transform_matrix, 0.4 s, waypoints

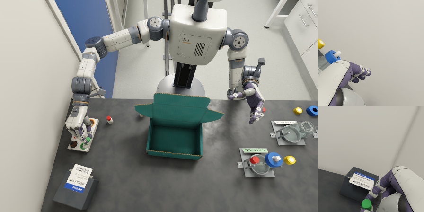R 731 -389 924, 52 29 -80, 85 -13 51, 6, tips 17 31 124, 17 59 126, 7 45 63, -11 43 56, -22 42 51. L 525 207 1035, 71 -70 8, -70 -71 -7, 96, tips 15 12 123, 21 -106 124, 4 -106 125, -13 -107 122, -28 -104 102. Base. Camera 892 -65 1638, -46 -7 -89, -18 98 1
right matrix: -0.038 0.852 0.522 0.731 0.949 -0.133 0.286 -0.389 0.313 0.507 -0.803 0.924; gripper: 0.006; thumb: 0.017 0.031 0.124; index: 0.017 0.059 0.126; middle: 0.007 0.045 0.063; ring: -0.011 0.043 0.056; little: -0.022 0.042 0.051
left matrix: -0.106 -0.696 0.710 0.525 0.002 -0.714 -0.700 0.207 0.994 -0.073 0.077 1.035; gripper: 0.096; thumb: 0.015 0.012 0.123; index: 0.021 -0.106 0.124; middle: 0.004 -0.106 0.125; ring: -0.013 -0.107 0.122; little: -0.028 -0.104 0.102
base: 0.000 0.000 0.000

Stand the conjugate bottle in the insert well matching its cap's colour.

right matrix: 0.321 0.806 0.498 0.737 0.772 -0.527 0.356 -0.410 0.549 0.270 -0.791 0.932; gripper: 0.000; thumb: 0.018 0.046 0.120; index: 0.018 0.045 0.120
